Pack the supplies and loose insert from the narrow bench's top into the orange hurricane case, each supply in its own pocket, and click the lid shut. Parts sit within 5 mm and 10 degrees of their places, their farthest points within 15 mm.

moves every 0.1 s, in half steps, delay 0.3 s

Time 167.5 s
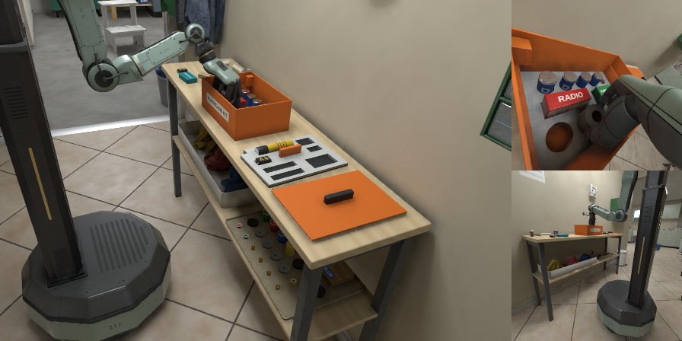C533 R481650597500600500591500457031t520521649i519589650m508554576r487551567e379617567

R500510500
R500508500
hold
hold
Rt501512498i501489498
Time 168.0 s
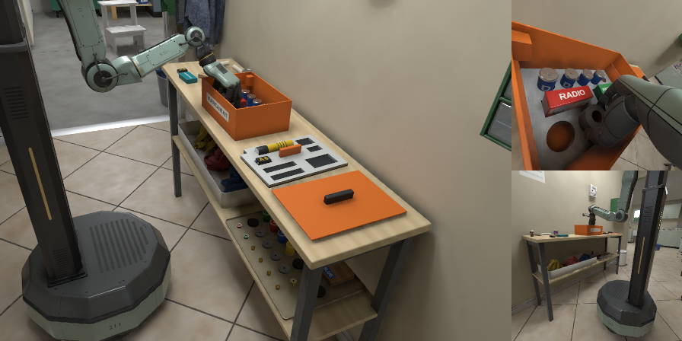C533 R481653597500600500590500457031t520521649i519589650m508554576r487551567e378617566

R500502500t500503500i500497500
Rt500499500i500501500
hold
Rt500499500i500501500
hold
Rt500496500i500504500
Rt500494500i500507500m500499505r500498504
Rt500495500i500506500m500498509r500499506
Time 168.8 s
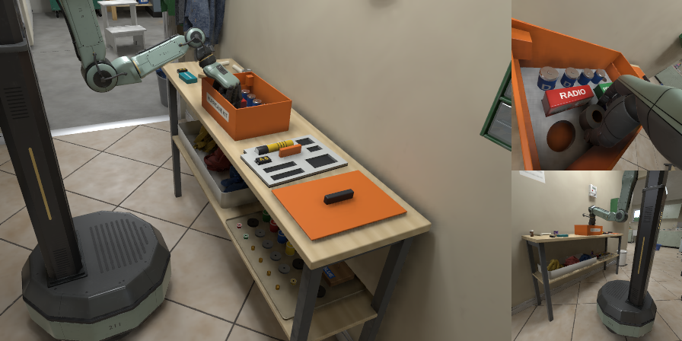C533 R481653597500600500590500457034t520519649i519591650m508554576r487551567e378617566

Rt500499500m500498509r500499506
R499488503m500499508r500499507
R499454506m500500505r500499506
R496424512500496500500t500503500i501497500m500500504r500499506
R491412527503492501500t500505500i501495500
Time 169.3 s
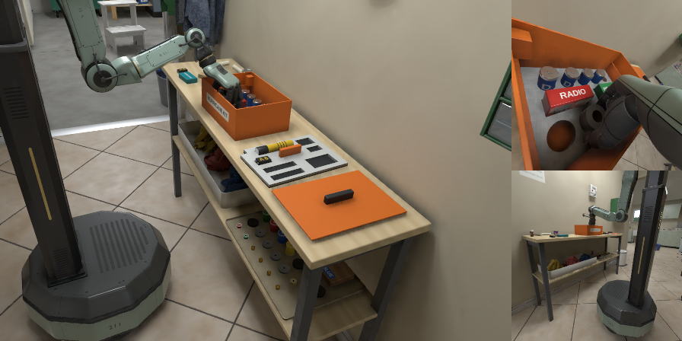C533 R481653597500600500590500457041t519514649i519597650m508552584r487550573e378617566

R486414545503486501500t500505500
R480428565503476501500t500504500i500496500
R477446579503470501500i500496500r500500499
R477466582504466500500t500499500i500499500r500499500
R476482577504464500500t500499500i500499500
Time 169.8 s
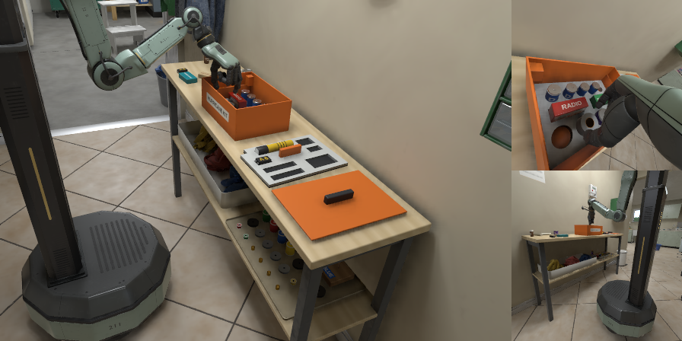C533 R479634603501600501593500463034t520519649i520593650m508552590r487549580e383616570

R479492573506464501500t500501500
R480500572507464500500
R480506568507464500500
R480510565506464501500r500501500
R482512564507466503500
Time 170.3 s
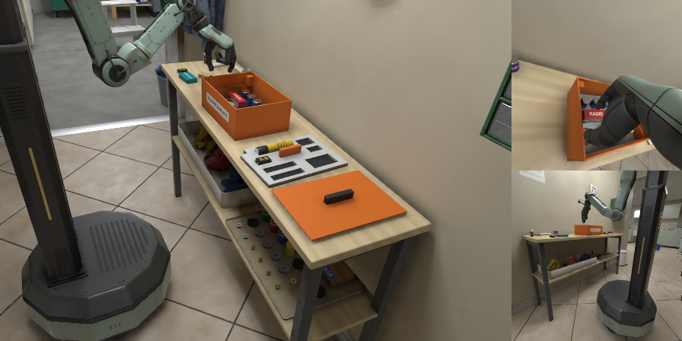C533 R473625625500600504600500494032t519520649i520591650m508552590r487548580e385615575

R482514564507464503500
R482516564506464501500
R482518564506464501500
R483518566507464503500
R483518566507466503500
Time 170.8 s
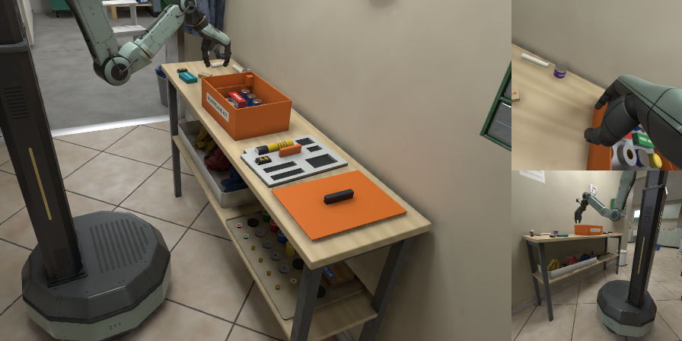C533 R467628644497600508596500528031t519521649i520591650m508552590r487549580e386615577

R481520567507466503500
R480522568507464503500
R481524570505464504500
R481526574505464504500
R479530578505464504500
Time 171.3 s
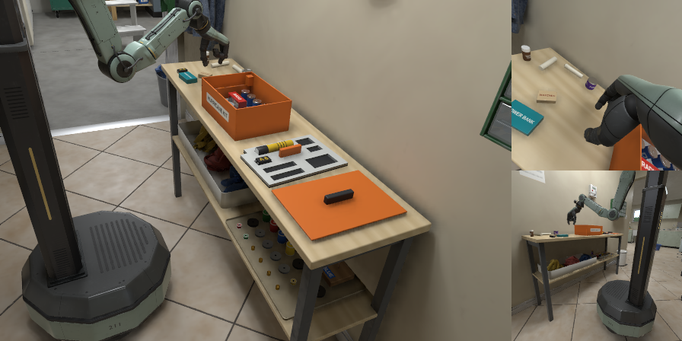C533 R462633662492599511581500559031t519521649i520591650m508552590r487549580e389613581

R477536582505466504500
R476544585505468504500
R478550576503472505500
R485552555502482503500
R492546532503492501500
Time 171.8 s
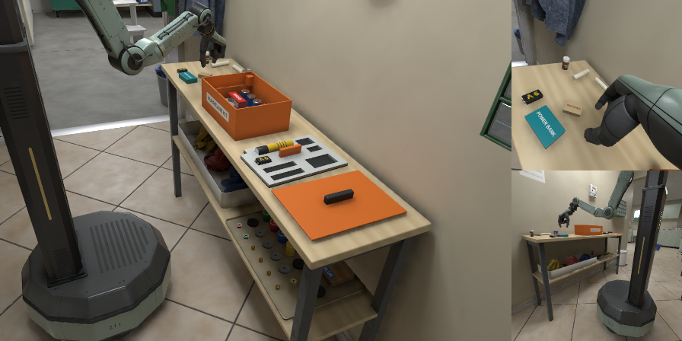C533 R456641683485598510556501583031t519521649i520591650m508552590r487549580e396610590

R496526512
R498508501503500501500
hold
hold
hold
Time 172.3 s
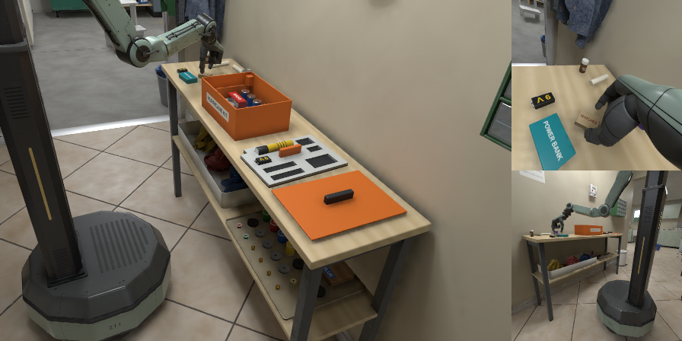C533 R453652696481598508543501590031t519521649i520591650m508552590r487549580e399606597

R498516504
R493530504t500502500i500498500
R493530504500502500500i500497500
R497522502t500506499i500493499m500500498r500500498
R498512501t499500500i500499500m500501500r500499500
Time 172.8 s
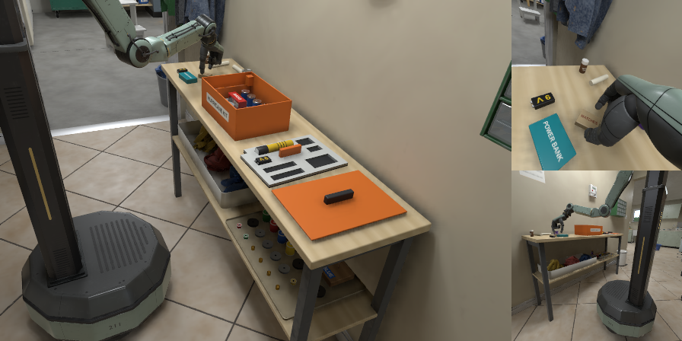C533 R452653697481598509543500590031t519521649i520591650m508552590r487549580e399606597

Rt500501500
Rr500500501
Rt500501500i499498500m500500501
Rt500504500i500494500
Rt500508500
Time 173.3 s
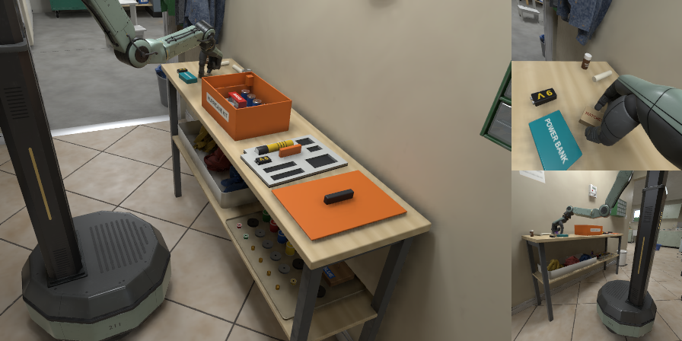C533 R451659697481598509543500590027t519524649i520588650m508553589r487548580e398606597

Rt500510500i501494500
Rt500504500i501494500
Rt500500499i500494499m500500499r500500499
Rt501504499i501490498m500500497r500500497
Rt501509498i501489497m500499496r500500496
Rt501511498m500500496
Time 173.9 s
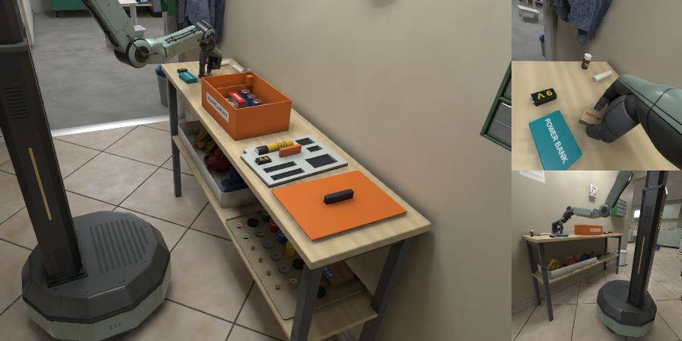C533 R451658697481598509543500590019t519530649i520584651m508553590r487549580e398606597

Rt501513498i501490498m500500496r500500497
Rm500500496r500500497
Rm500500496r500500497
Rt501511498m500500496r500500497
R499494498i502488497m500500496r500501497
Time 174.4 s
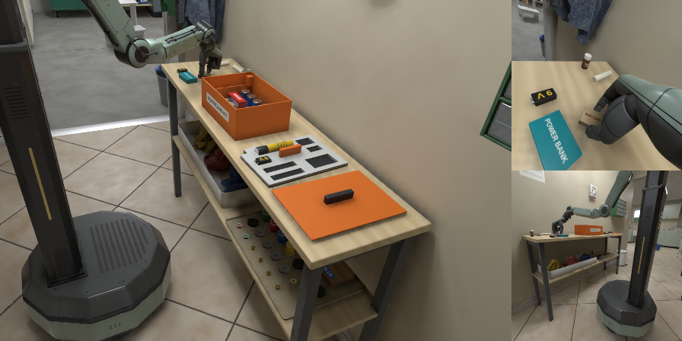C533 R451659697481598509543500590019t519528649i520580650m508552585r487549576e398606597

R502466496
R506432491499502498500m500500497r500501497
R516412477499506498500
R525408462500510500500m500501498r500501497
R536416446500516500500
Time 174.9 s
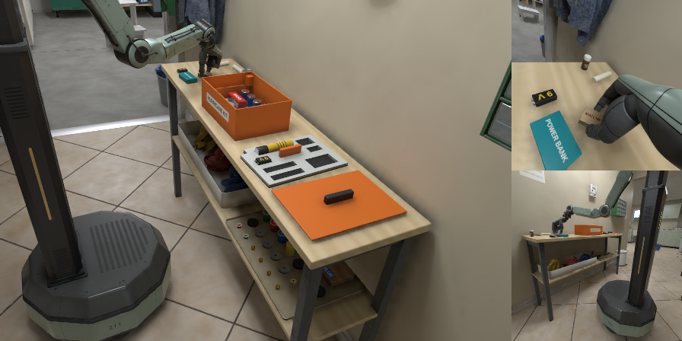C533 R452655697481598509543500590018t520529649i520581650m508552579r487549571e398606596

R546430432500522500500
R553446423500526500500
R555458416499530498500
R558470413499534498500
R559478411499536498500
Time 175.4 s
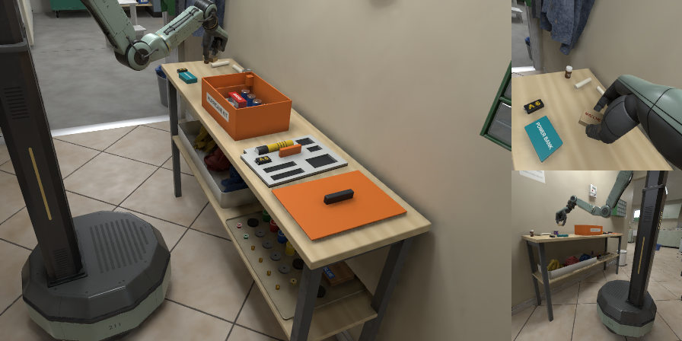C533 R460632685484598512555499584019t520529649i520581650m508553576r487551568e400607592

R559488411497536499500
R557494415496536498500
R554498417498538497500
R553500420498538497500
R552500421498538497500
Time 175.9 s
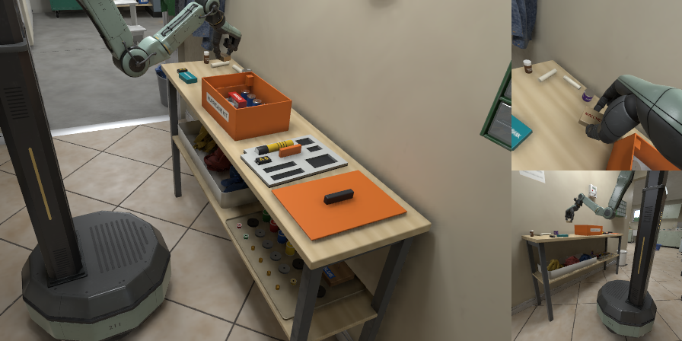C533 R475624661490598517578498562019t520529649i520581650m508553576r487551567e399610584

R551500424498538497500
R551502424496540498500
R550500427496540498500
R550500427498538497500
R549500428498538497500
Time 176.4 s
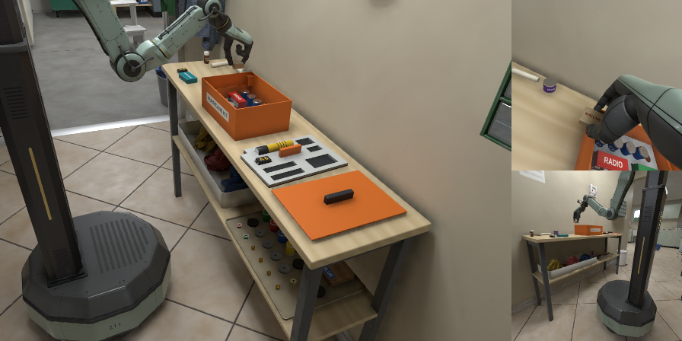C533 R490624639498598518595496531019t520529649i520581650m508553576r487551567e398612578

R549500428496538498500
R550502427496538498500
R549502428496538498500
R550500427496538498500
R550500427497538499500
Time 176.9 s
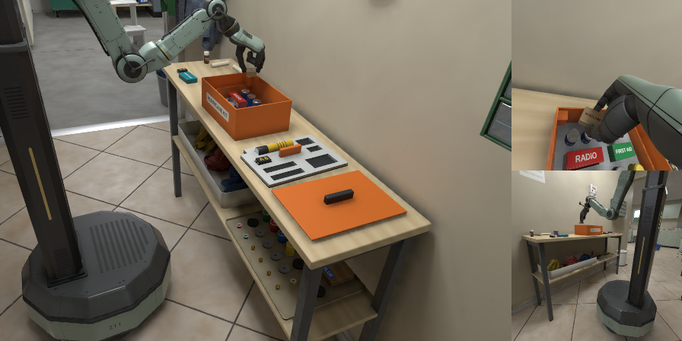C533 R504624619506599516600495494019t520529649i520581650m508553576r487551567e401611576

R551500424497538499500
R554500425496538498500
R554500422496538498500
R555498419496538498500
R558498417494538499500
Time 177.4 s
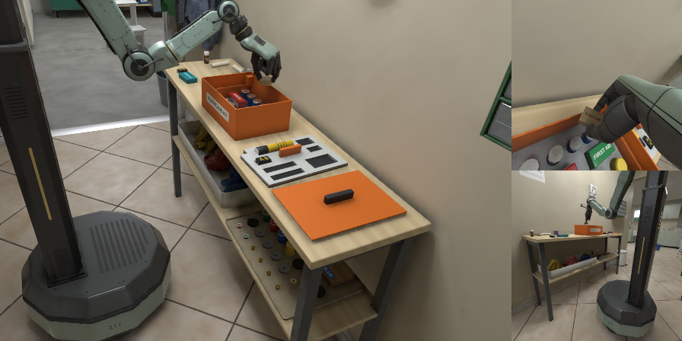C533 R517624598512599511591494459019t520529649i520581650m508553576r487551567e408608575

R562500415496536500500
R562502412497536499500
R562506412497534499500
R560514413497530499500
R553538423496526498500
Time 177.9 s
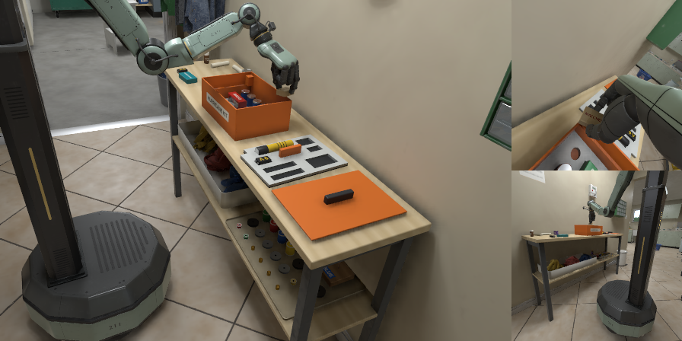C533 R533624575514599503571492430019t520529649i520581650m508553576r487551567e422602573

R544566438497520499500
R528588463497512499500
R512598485
R501588497
R498568501
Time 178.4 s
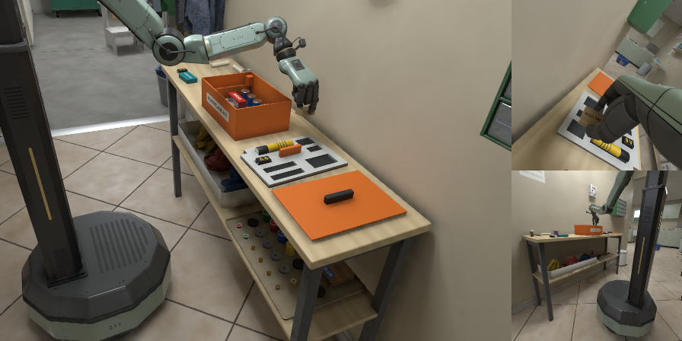C533 R548633552514599498550491414019t520529649i520581650m508553576r487551567e436592568

R498538501
hold
hold
hold
hold
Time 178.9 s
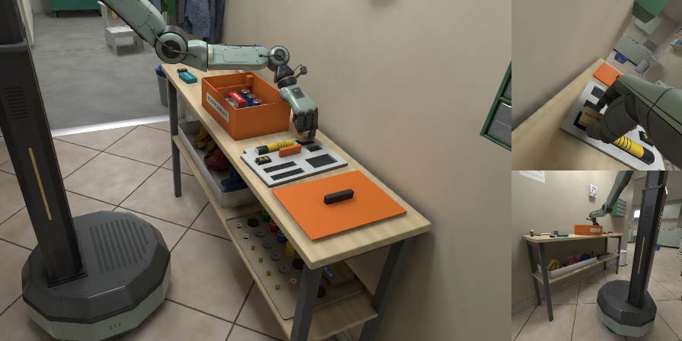C533 R549653550515599496548490413019t520529649i520581650m508553576r487551567e438590568

R501504502
R501508502
R501508502501502502500
R502508503499502503500
R503506508
R502504511
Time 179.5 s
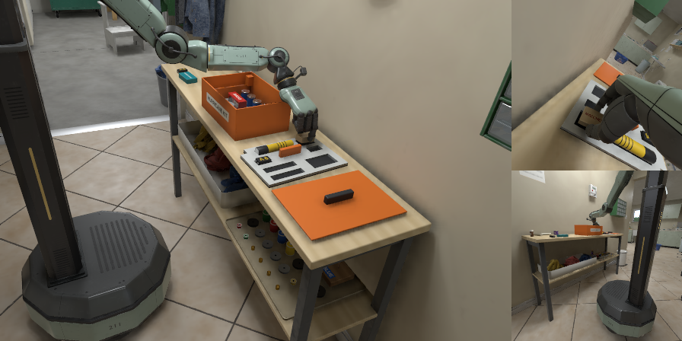C533 R549654550515599496548490413019t520529649i520581650m508553576r487551567e438590568

R503500508503500498500t502511498i501490498m500501499r500501500
R502502499516500495500
R497508492526500493500
R496508491521500496500
R498508494
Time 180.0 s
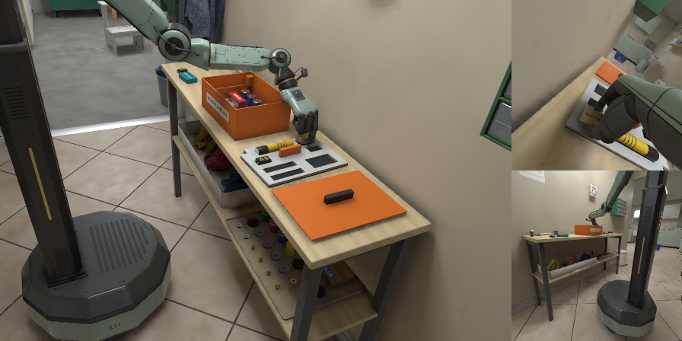C533 R550655552514599497547490412019t520529649i520581650m508554576r487551567e439589569

hold
R500502500
hold
hold
Rt500506499i501494499
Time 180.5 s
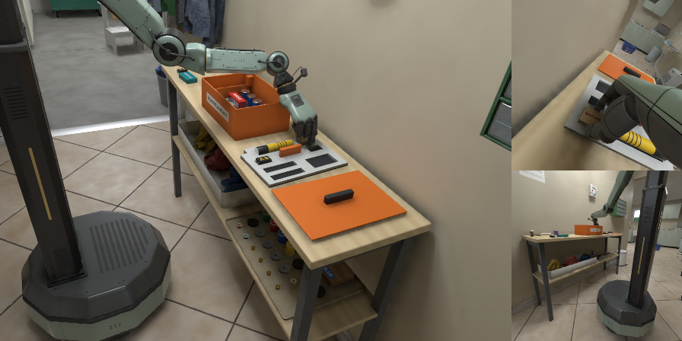C533 R550657551517598510547501412019t520529649i520581650m508554575r487552567e437591565

R500498500t500501500i500499500
Rt500499500i500501500
hold
Rt500499500i500501500
Rt500499500i500501500
Rt500495500i499504500
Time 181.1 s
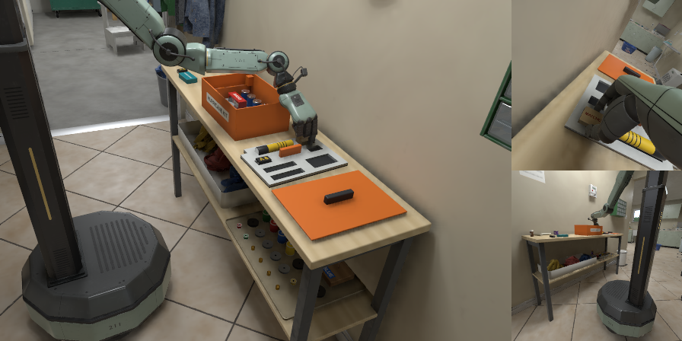C533 R550657551517598510547501412021t520528649i520583651m508554575r487552567e437591565

Ri500506499m500499506r500498505
Rt500497499i500504499m500497509r500499506
Rt499500500m500499510r500499506
Rm499500507r500499507
R500494500m499501505
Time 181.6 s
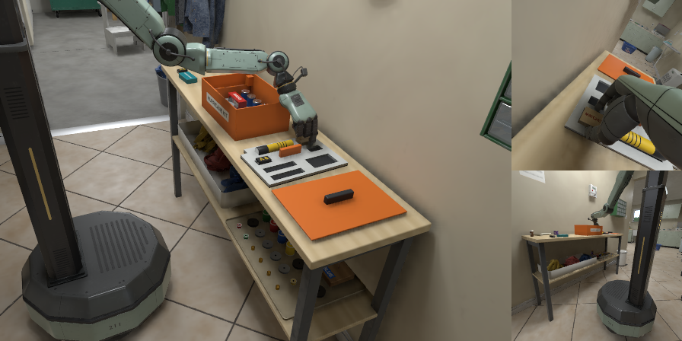C533 R550657551517598510547501412028t520523649i519588650m508553578r487550570e437591565

R498464501r500499505
R498430501t500498499i500502500m500500502
R496408505t500495499i500505500
R489402512500498500500t500493500i499506500m500500501
R475414531499494503500
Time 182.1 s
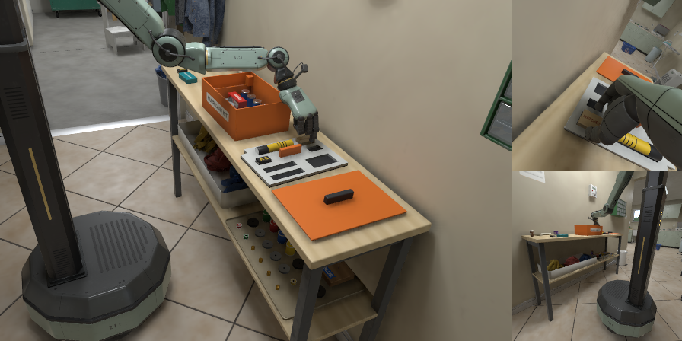C533 R550651551517598510547501412027t519524649i520589650m508553588r487549579e436592565

R458432553496488505500i500503500
R446458571497484507500
R437480579497482507500
R433492581495480508500
R435498583494478509500
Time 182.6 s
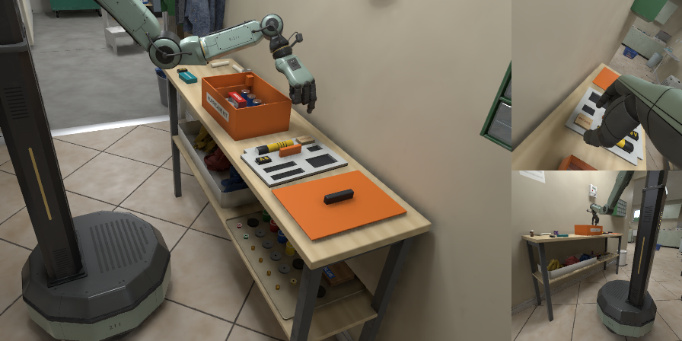C533 R543629560515598509553500415038t519517649i519595650m508553589r487549580e433595568

R435502583494476509500
R435502583494476509500
R435502583494474509500
R433502584494474509500
R433502584493474507500
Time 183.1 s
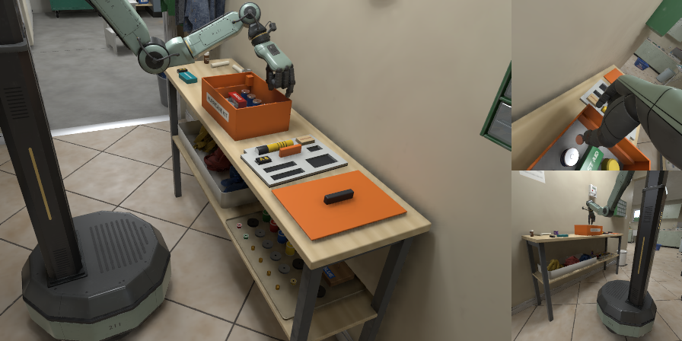C533 R525627582507600506569500427038t519517649i520596650m508553589r487549580e421602575

R433502584493472507500
R435500583493470507500
R435502583491470508500
R433500584490472507500
R433502584490472507500
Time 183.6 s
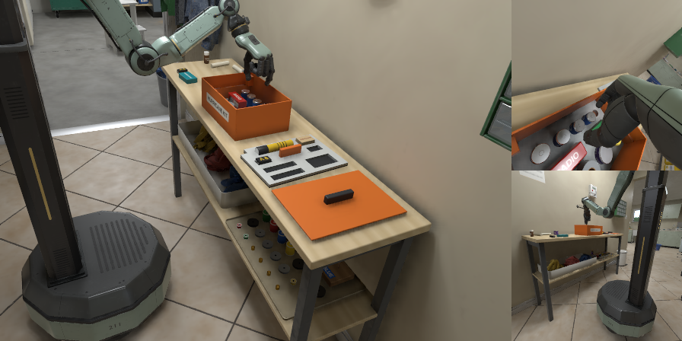C533 R506627605501600500585500447038t519517649i520596650m508553589r487549580e410607581

R435502583491470504500
R439500578491472504500
R461500547495482503500
R488500515
hold
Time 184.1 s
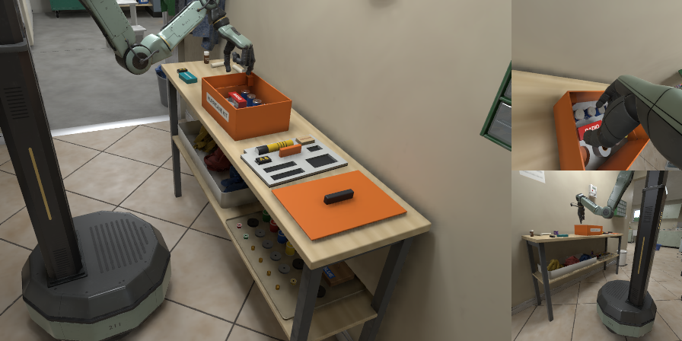C533 R488627628498599489596499473038t519517649i520596650m508553589r487549580e401608588

hold
hold
hold
R472500537496488500500
R442500573489474502500
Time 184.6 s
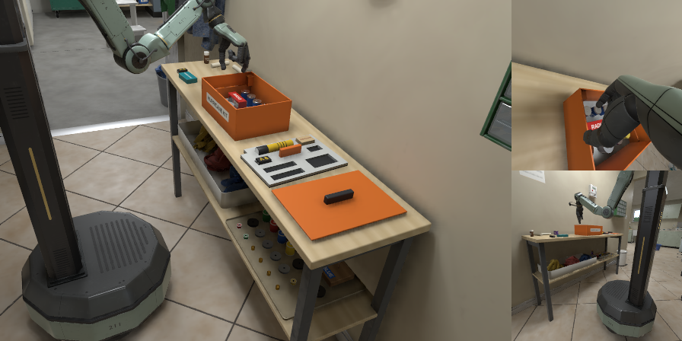C533 R485627632497599488598500478038t519517649i520596650m508553589r487549580e399609589

R431500585488470500500
R430500583488472500500
R432500582489472502500
R433500581491472501500
R432502580491472501500
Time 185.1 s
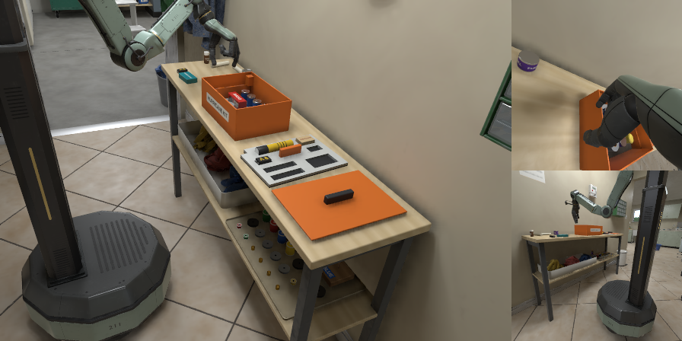C533 R473627647500598480600499496038t519517649i520596650m508553589r487549580e396608594

R431502581490472499500
R432502582492474498500
R432504582492474498500
R433508581492476498500
R432512580493478497500
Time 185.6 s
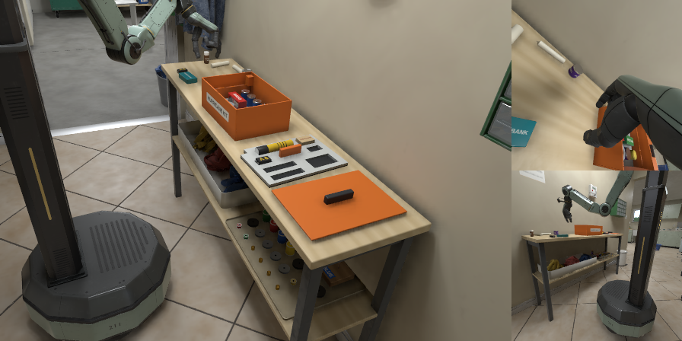C533 R455627670507595471597500523038t519517649i520596650m508553589r487549580e389606603

R432518580494478499500
R434524578494478499500
R436534575496480498500
R440546570498484497500
R448562560499488498500
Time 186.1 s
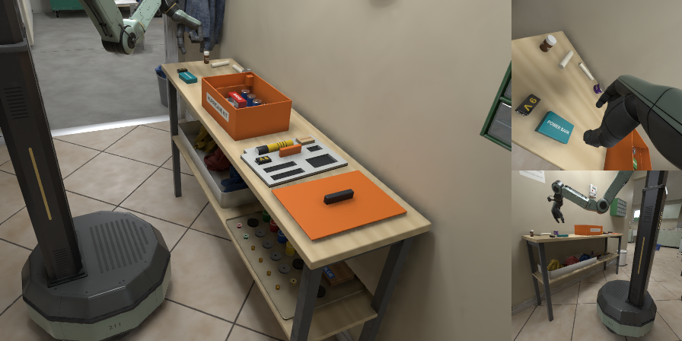C533 R436631692516592465590500544038t519517649i520596650m508553589r487549580e383602614

R459572548499490498500
R476572530500494500500
R492560513
R499534503503498501500
R500510500
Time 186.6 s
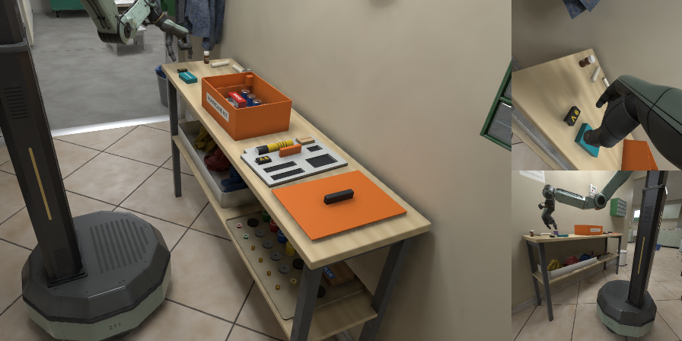C533 R422647709524590464584500555038t519517649i520596650m508553589r487549580e376596624

hold
hold
hold
R503514501
R503528501t500502500i500498500
R503530501t500504499
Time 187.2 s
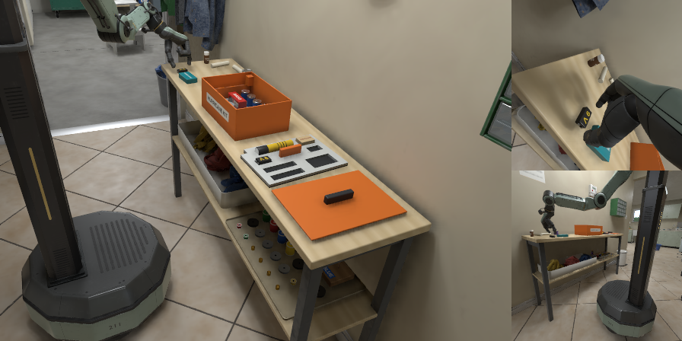C533 R422653710524591465583500556038t519517649i520596650m508553589r487549580e376595624

R502522499t501508499i501493500m500500498r500500498
R500512500501500502500t501500500i500500501m500500501r500499500
Rt500499500i499500500m500500501
Ri499502500r500500501
Rt500501500i500497499
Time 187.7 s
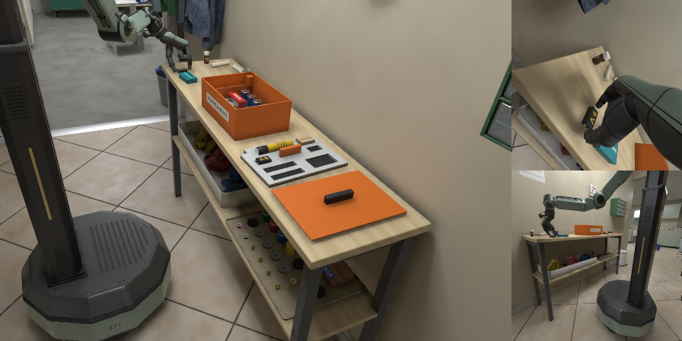C533 R422659710524591465583500556033t519520648i520593650m508553589r487549579e376595625

Rt500505500i500494500
Rt500508500i500491500
Rt500501500i500499500
Rt500504500i500496500m500500499r500500499
Rt500509499i501491499m500499496r500500496
Rt501514498i502486498
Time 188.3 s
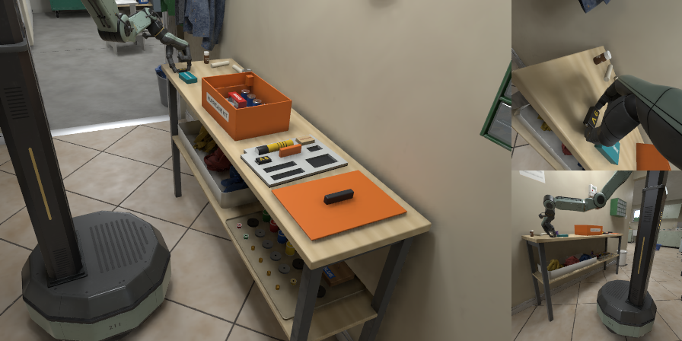C533 R422659710523591465583500556027t520524648i520589650m508552590r487549580e376595625

Rm500500496r500500496
Rt501515497i501486497m500500496r500500497
Ri501486497m500500496r500500497
Rm500500496r500500497
R501494497m500500496r500501497
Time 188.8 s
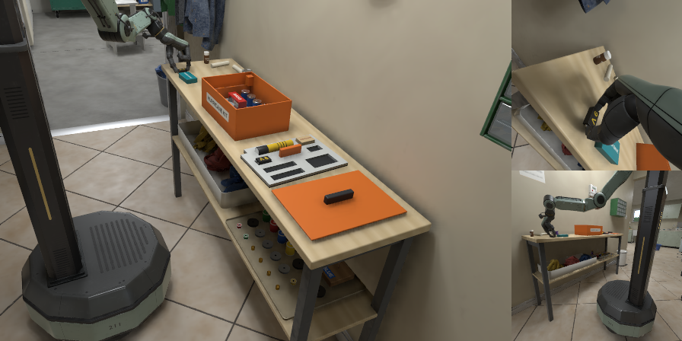C533 R422659710523591465583500556023t519526649i520586650m508552586r487549576e376595625

R502464496
R507432493m500500496r500501497
R517412479
R530408462
R543416448498502501500m500502499r500501498
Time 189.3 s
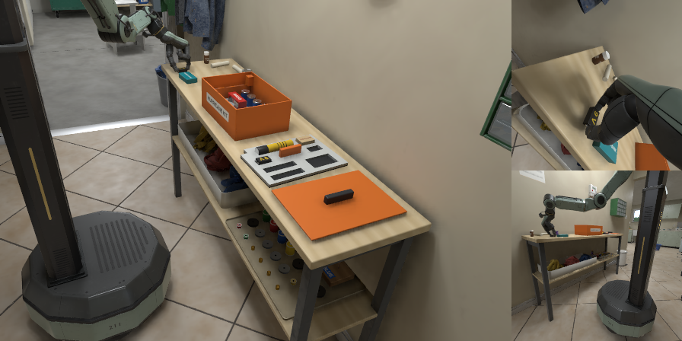C533 R422656710523591465583500556023t519527648i519586650m508552580r487549571e376595624

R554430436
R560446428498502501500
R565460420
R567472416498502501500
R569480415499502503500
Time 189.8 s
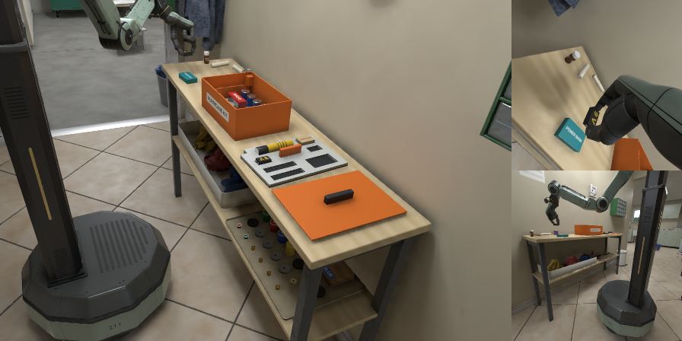C533 R432633699522591466583500555023t519527648i519586650m508554576r487551568e380601616

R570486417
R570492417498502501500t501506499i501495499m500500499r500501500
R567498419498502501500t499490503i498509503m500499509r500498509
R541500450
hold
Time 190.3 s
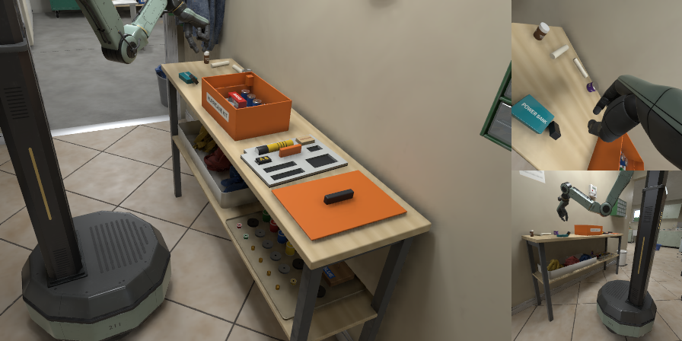C533 R450625675520592466584502555004t520540646i521573647m508554576r487551567e386607603

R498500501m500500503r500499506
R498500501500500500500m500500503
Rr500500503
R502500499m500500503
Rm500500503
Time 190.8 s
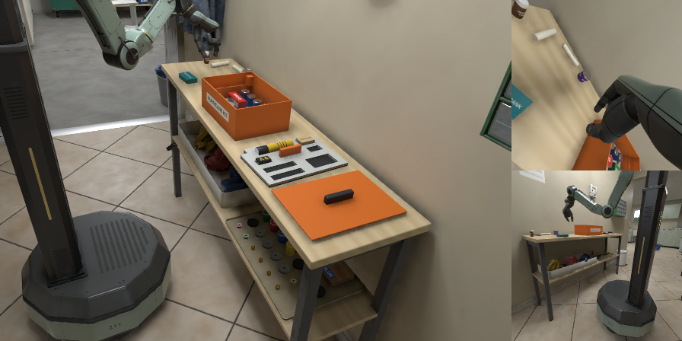C533 R459625664519592466584503554017t519531649i520582650m508553585r487549577e388609597

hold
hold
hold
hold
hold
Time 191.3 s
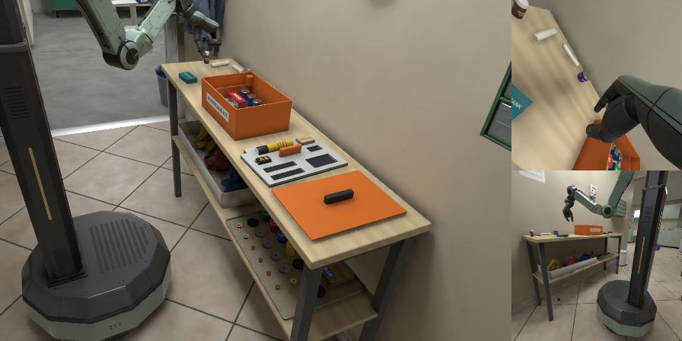C533 R459625664519592466584503554018t519530649i520582650m508552589r487548580e388609597

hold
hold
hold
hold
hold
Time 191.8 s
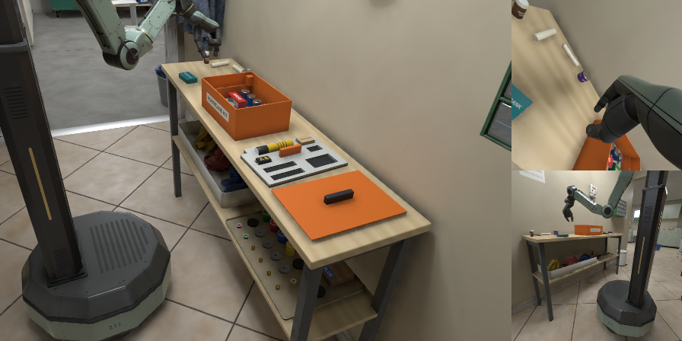C533 R459625664519592466584503554018t519530649i520582650m508552589r487548580e388609597

hold
R505500504t500501500i500499500
R530506521509498503500t500498500i500503500
R557512540518498510500t500494500i499506500
R571514551525496513500t500490500i499509500
R578514554530496514500t500489500i499511500
R577514553533496514500t500491500i500509500
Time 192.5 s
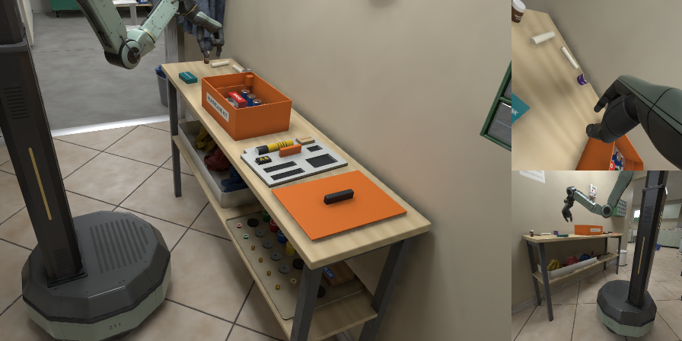C533 R463626667517594470584502555019t519529649i520583650m508552590r487548580e390608597

R573514550536494515500
R574518552536494515500
R576524551533496514500
R572534549529498512500
R564542544525498510500
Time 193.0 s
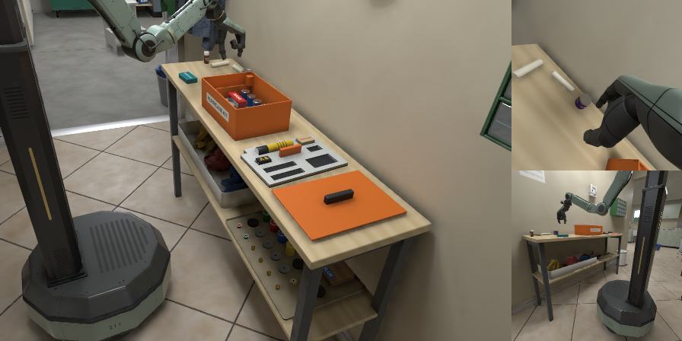C533 R483631683504600498581498558038t519517649i519596651m508552590r487548580e404602602

R546546534519498507500
R529550522512500504500
R514538510
hold
hold
